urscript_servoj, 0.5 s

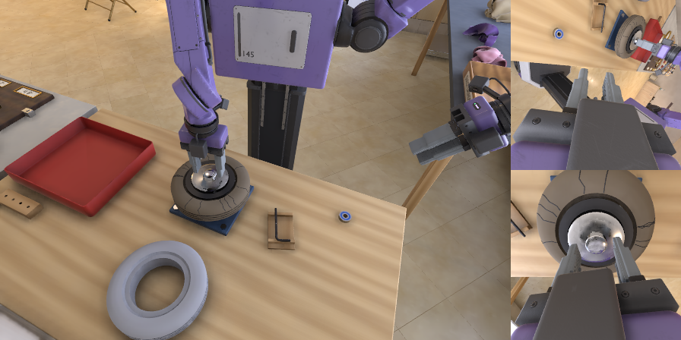R joints 149 -12 20 107 12 -47 36, 457 -80 130, 0 0 -100, 0 -100 0, 50. L joints 170 35 -24 103 40 -85 -6, 431 357 257, 6 -70 -71, 6 -70 71, 25. Torso joints 713. Base. Camera 898 123 637, -67 -13 -73, -22 98 2
servoj([2.6011, -0.2103, 0.3476, 1.8625, 0.2069, -0.8209, 0.6244]) # right
rq_move(120) # right
servoj([2.9635, 0.6039, -0.4126, 1.7989, 0.6989, -1.4889, -0.0979]) # left
rq_move(188) # left
set_torso([0.713])
set_base([0.000, 0.000, 0.0000])

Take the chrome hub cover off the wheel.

servoj([2.5615, -0.2246, 0.3384, 1.8616, 0.1928, -0.7701, 0.6099]) # right
servoj([2.9618, 0.6039, -0.4112, 1.7981, 0.6989, -1.4889, -0.0970]) # left
set_base([0.000, 0.000, -0.0003])
